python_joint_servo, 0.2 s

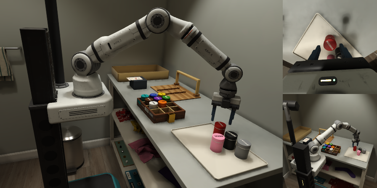R joints 35 54 72 0 54 -80, 607 -380 93, 0 0 -100, 72 -70 0, 64. Torso joints 591. Base. Camera -27 -955 497, 35 87 -36, 93 -36 4
arm.servo_j([0.607, 0.942, 1.263, -0.002, 0.938, -1.404])
arm.gripper.move(0.064)
torso.move(0.591)
base.move(0.000, 0.000, 0.000)

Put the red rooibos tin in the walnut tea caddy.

arm.servo_j([0.606, 0.942, 1.262, -0.002, 0.939, -1.404])
